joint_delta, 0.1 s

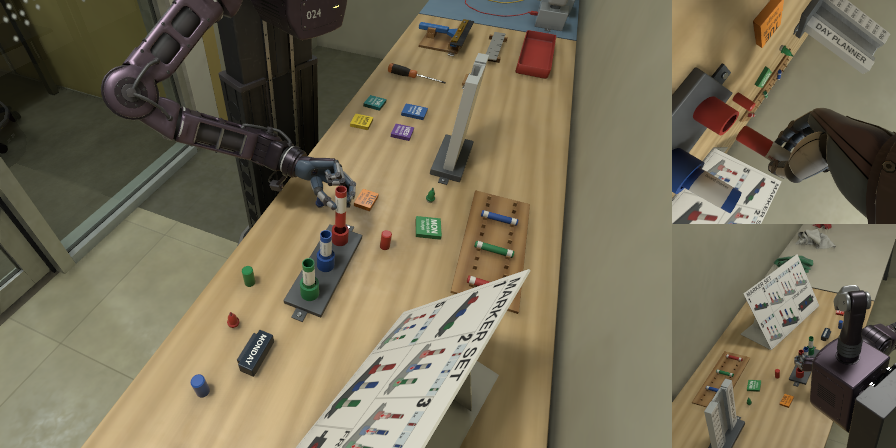R joints 6 66 -66 121 -75 -45 39, 406 -207 122, 94 -30 -19, 31 95 1, 17, tips 13 24 105, 20 53 106, 5 54 105, -9 35 47, -18 35 43. Torso joints 728. Base. Camera 839 -623 695, -50 47 -73, 67 74 2

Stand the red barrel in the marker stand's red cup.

R498493499489492503511485t501513497i498492497m500495498r500501500l500500500 B500500500
